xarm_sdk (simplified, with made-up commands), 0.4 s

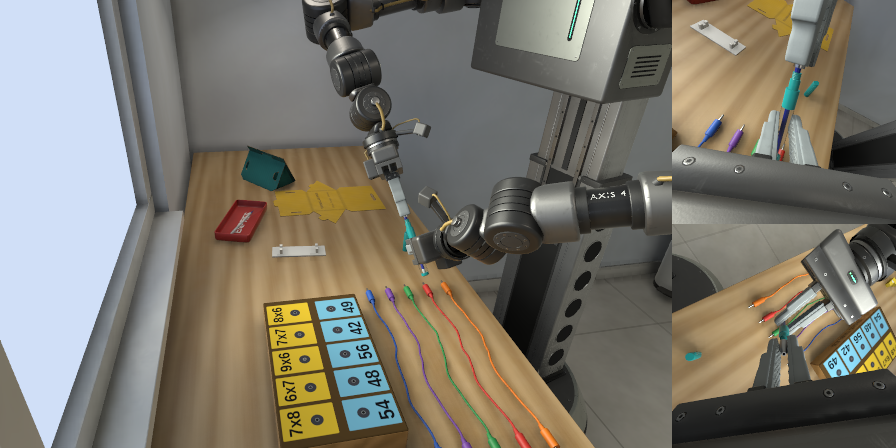R 442 45 911, -8 60 -80, 54 70 47, 10. L 437 95 853, -10 -80 -59, -99 3 12, 13. Base. Camera 935 707 1323, -41 -78 -48, -89 45 3
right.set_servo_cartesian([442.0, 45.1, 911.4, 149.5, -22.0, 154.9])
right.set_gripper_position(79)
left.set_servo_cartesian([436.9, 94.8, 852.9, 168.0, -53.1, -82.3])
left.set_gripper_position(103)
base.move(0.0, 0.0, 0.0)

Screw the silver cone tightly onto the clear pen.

right.set_servo_cartesian([441.3, 48.5, 905.7, 153.5, -27.5, 144.2])
right.set_gripper_position(0)
left.set_servo_cartesian([436.9, 94.7, 852.9, 168.0, -53.1, -82.3])
left.set_gripper_position(3)
